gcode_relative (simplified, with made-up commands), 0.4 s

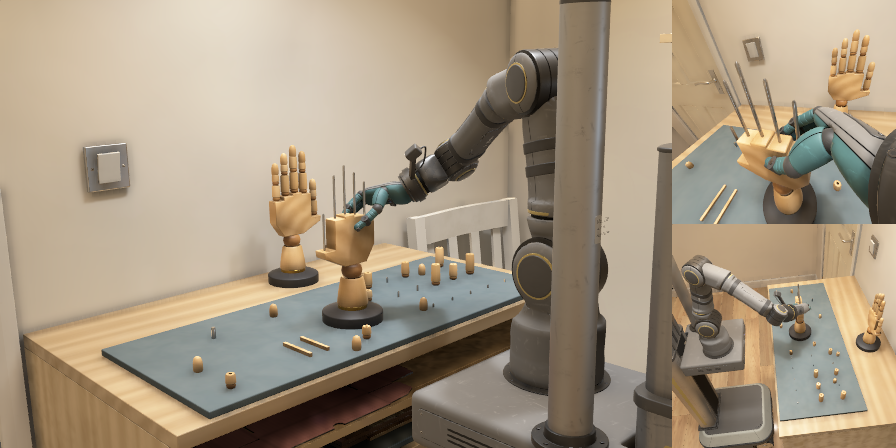R 461 24 185, -1 80 -60, 100 -1 -3, 21, tips 14 21 105, 20 54 106, 6 55 105. Base. Camera -518 925 474, 73 -65 -21, -67 -75 -3

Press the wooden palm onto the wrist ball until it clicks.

G91 G1 X0.5 Y-10.4 Z6.6 A0.0 B0.0 C0.0 S25.2
M100 (thumb) -1.9 -15.2 3.2
M100 (index) 1.0 10.0 2.8
M100 (middle) 0.3 8.6 2.4
